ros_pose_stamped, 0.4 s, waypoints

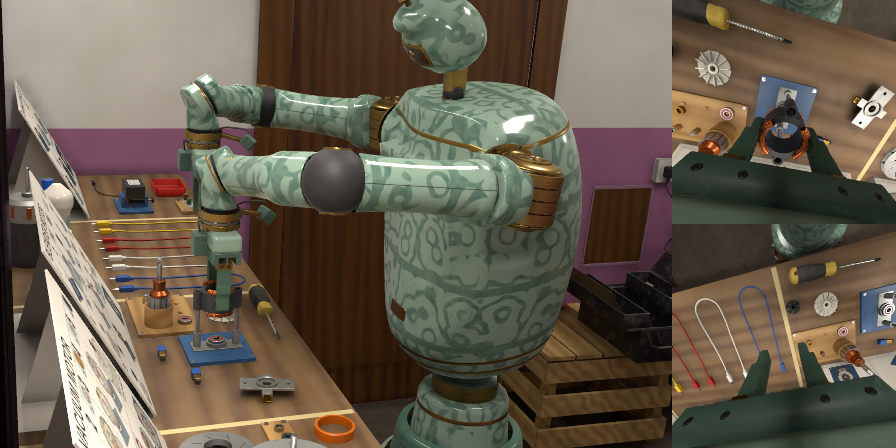R 462 -258 174, 0 0 -100, 1 100 0, 39. L 486 -4 99, 0 1 -100, 0 100 1, 57. Base. Camera 829 1399 682, -35 -89 -30, -94 34 7
right_pose: {position: {x: 0.4621, y: -0.2576, z: 0.1742}, orientation: {x: 0.005, y: 1.000, z: -0.001, w: 0.000}}
right_gripper: {position: 0.0388}
left_pose: {position: {x: 0.4858, y: -0.0043, z: 0.0991}, orientation: {x: 0.001, y: 1.000, z: 0.004, w: 0.000}}
left_gripper: {position: 0.0566}
base: {forward: 0.0000, left: 0.0000, turn_left: 0.000}

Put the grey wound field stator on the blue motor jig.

right_pose: {position: {x: 0.4622, y: -0.2576, z: 0.1742}, orientation: {x: 0.005, y: 1.000, z: 0.000, w: 0.000}}
left_pose: {position: {x: 0.4863, y: -0.0044, z: 0.0892}, orientation: {x: 0.001, y: 1.000, z: 0.004, w: 0.002}}
left_gripper: {position: 0.0470}
base: {forward: 0.0001, left: -0.0002, turn_left: 0.000}
